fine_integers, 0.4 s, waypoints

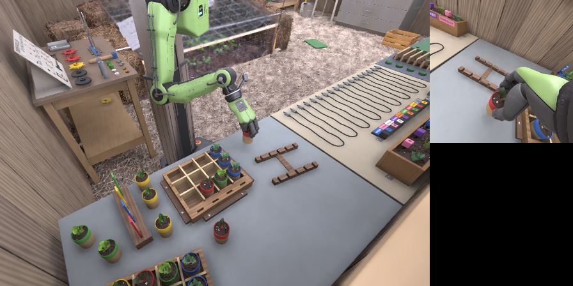R 455 -259 921, 11 14 -98, 80 -60 0, 40, tips 15 19 124, 24 74 125, 6 74 125, -10 41 59. Base. Camera 631 -906 1485, -32 64 -69, 90 44 -2
45452,-25862,92066,-27274,-13745,-2456,4008,1513,1892,12441,2410,7392,12523,643,7408,12540,-1002,4051,5884,0,0,0

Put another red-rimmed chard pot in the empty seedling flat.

45425,-30366,97753,-29011,-10054,-2538,2560,1518,2679,12336,2367,6962,12457,630,7034,12435,-1000,4125,5742,0,0,-8
